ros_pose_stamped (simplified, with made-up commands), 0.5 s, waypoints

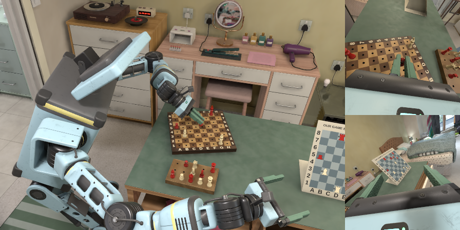R 787 -453 1168, 93 35 -8, 34 -93 -15, 110. L 578 68 1027, 77 -31 -56, -37 -93 1, 11. Base. Camera 431 -981 1848, 1 80 -60, 100 0 2
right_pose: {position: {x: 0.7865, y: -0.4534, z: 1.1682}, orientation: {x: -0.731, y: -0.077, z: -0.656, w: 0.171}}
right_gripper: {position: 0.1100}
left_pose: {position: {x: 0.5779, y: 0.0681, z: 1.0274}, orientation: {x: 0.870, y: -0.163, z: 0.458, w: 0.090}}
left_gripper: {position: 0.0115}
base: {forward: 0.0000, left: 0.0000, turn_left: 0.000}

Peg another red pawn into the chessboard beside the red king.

right_pose: {position: {x: 0.7866, y: -0.4534, z: 1.1684}, orientation: {x: -0.731, y: -0.077, z: -0.656, w: 0.170}}
left_pose: {position: {x: 0.6135, y: 0.1690, z: 1.0056}, orientation: {x: 0.877, y: -0.119, z: 0.462, w: 0.065}}
left_gripper: {position: 0.0000}
base: {forward: 0.0002, left: -0.0002, turn_left: 0.000}
